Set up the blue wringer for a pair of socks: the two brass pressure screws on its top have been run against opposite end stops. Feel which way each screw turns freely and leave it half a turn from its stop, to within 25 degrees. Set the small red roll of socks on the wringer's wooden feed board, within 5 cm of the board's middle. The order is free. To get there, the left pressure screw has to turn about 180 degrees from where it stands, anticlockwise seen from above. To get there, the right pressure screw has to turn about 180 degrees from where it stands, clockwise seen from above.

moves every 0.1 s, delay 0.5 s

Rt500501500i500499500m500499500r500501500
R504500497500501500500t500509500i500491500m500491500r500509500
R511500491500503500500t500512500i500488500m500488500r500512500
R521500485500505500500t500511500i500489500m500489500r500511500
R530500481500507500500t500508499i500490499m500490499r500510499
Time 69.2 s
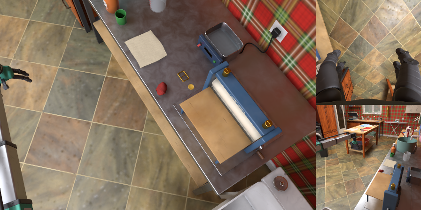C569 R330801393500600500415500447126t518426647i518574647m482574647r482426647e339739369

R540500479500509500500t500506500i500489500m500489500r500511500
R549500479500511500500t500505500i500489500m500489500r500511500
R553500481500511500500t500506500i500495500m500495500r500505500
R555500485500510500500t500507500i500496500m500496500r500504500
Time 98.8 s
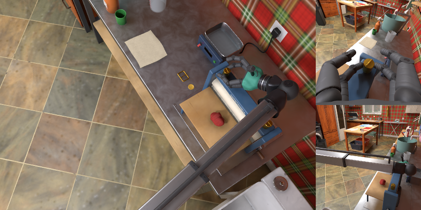C569 R568749386423542549545481587057t518464647i518536647m482519643r482480644e597723341

hold
R499499500500500501500m500492498r500508498
R499497500m500499500r500501500
R499492500502500504500t500498500i500502500m500501500r500499500
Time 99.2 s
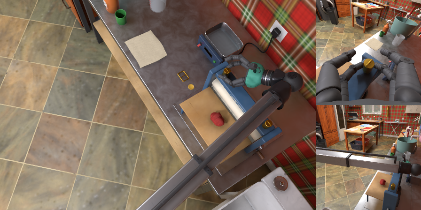C569 R568749385419542541536481591057t518464647i518536647m482519643r482480644e599723344

R497486499503501506500t500497500i500503500m500502500r500498500
R494482495503503509500t500495500i500505500m500503500r500497500
R489479491503505511500t500493500i500507500m500511501r500489501
R476481485501507510500t500486500i500514500m500525503r500475502
R464487478498508509500t500489500m500525503r500475502
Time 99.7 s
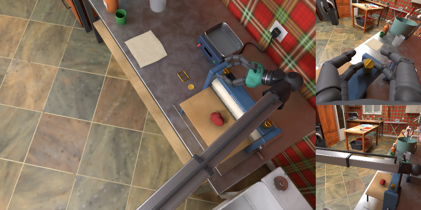C569 R568748386418541541536481591057t518463647i518536647m482520643r482479645e599723344

R459492474497507506500t500495500i500506500m500519502
R459497474497506504500
R459500475496506503500r500496500
R458502474496506502500
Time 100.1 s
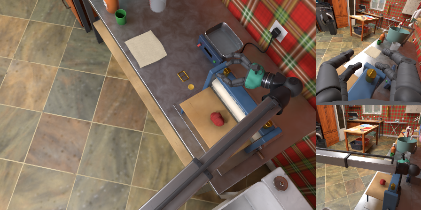C569 R562739382416526548546484587074t518455647i518544647m482531645r482468646e594723336

R458502474496506501500m500501500
R460502475496506501500
R464502477497505501500
R470501481497503501500
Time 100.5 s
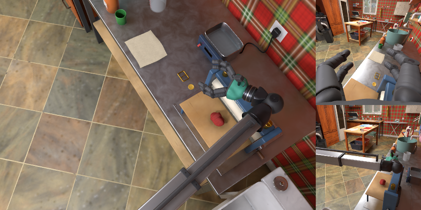C569 R544737371420523556556492583086t518449647i518551647m482549647r482451647e574723320

R479501487498502501500
R486501492499502500500
R493501496
R498500498
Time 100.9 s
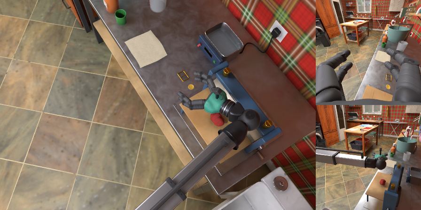C569 R526738360425525562563498578085t518450647i518551647m482550647r482450647e553723305

hold
hold
hold
hold
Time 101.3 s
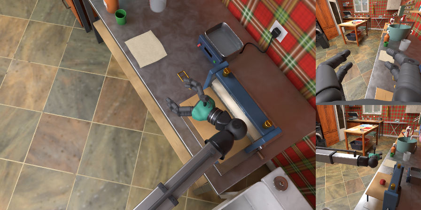C569 R519738356427525563565500576085t518450647i518551647m482550647r482450647e545723300

hold
hold
hold
hold
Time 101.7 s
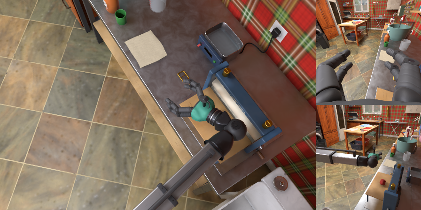C569 R519738355427525563565500576085t518450647i518551647m482550647r482450647e546723300

hold
hold
hold
hold
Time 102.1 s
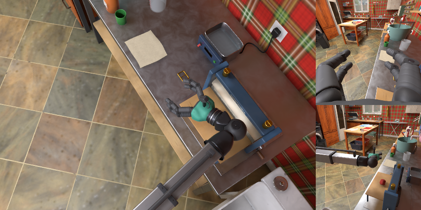C569 R519739355427525563565500576085t518450647i518551647m482550647r482450647e546723300

done
